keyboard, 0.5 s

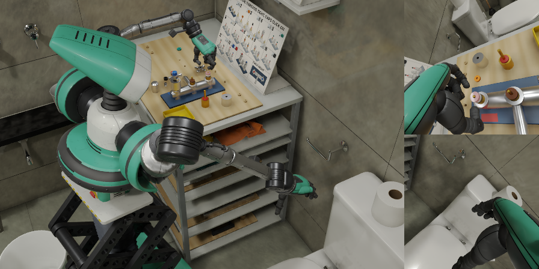R 233 1112 929, 0 100 0, 78 0 63, 96, tips 15 -12 123, 21 106 124, 4 106 125, -13 107 122, -28 104 102. L -29 1092 1642, -1 100 0, -76 -1 65, 22, tips 16 -22 107, 16 -74 108, 6 -44 74, -10 -40 66, -22 -39 60. Base. Camera 2045, -2 67 75, 100 4 0

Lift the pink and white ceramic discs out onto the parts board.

L> d14 f35 s2 q2 x4 thumb 0 -1 0 index 1 5 -1 middle -1 0 0 ring 0 -1 -1
